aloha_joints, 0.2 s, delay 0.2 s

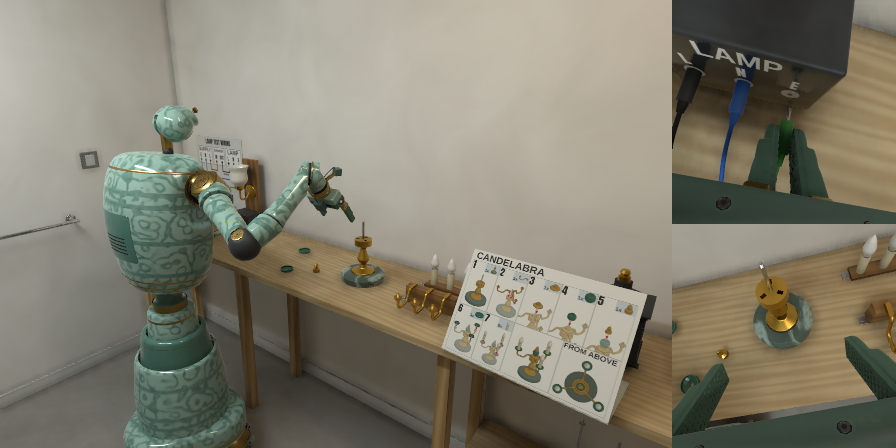R joints -41 58 83 120 119 -103 31, 337 -555 306, 64 1 -77, 1 -100 -1, 110. L joints 71 55 -90 109 51 -68 91, 542 260 48, 58 -1 -81, 0 -100 1, 12. Torso joints 319. Base. Camera -751 -1437 726, 74 60 -31, 63 -78 -1
[1.231, 0.954, -1.571, 1.901, 0.894, -1.188, 1.583, 0.11, -0.715, 1.020, 1.440, 2.100, 2.073, -1.797, 0.542, 1.00, 0.319, 0.000, 0.000, 0.000]

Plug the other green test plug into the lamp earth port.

[1.258, 0.938, -1.591, 1.853, 0.898, -1.142, 1.549, 0.00, -0.715, 1.020, 1.441, 2.100, 2.074, -1.797, 0.542, 1.00, 0.319, 0.000, 0.000, 0.000]
